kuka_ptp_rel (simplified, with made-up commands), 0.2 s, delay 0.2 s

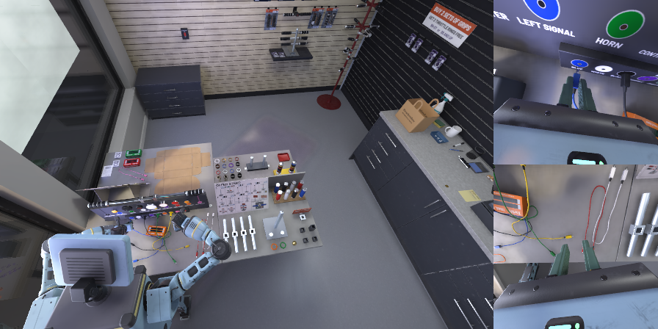R joints 132 67 -111 122 -85 82 -138, 412 -314 248, 7 2 -100, 20 -98 -1, 26. L joints 108 26 -126 96 -144 53 -77, 581 150 55, 62 1 -78, 0 -100 -1, 12. Torso joints 466. Base. Camera -70 -601 1642, 56 -11 -82, -15 -99 3

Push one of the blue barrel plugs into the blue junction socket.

R: PTP_REL {A1 -0.02, A2 0.00, A3 -0.01, A4 -0.06, A5 0.00, A6 -0.02, A7 -0.06}
L: PTP_REL {A1 -0.09, A2 -0.67, A3 0.12, A4 -1.94, A5 1.05, A6 -1.03, A7 -1.12}
L: GRIP(0.0)
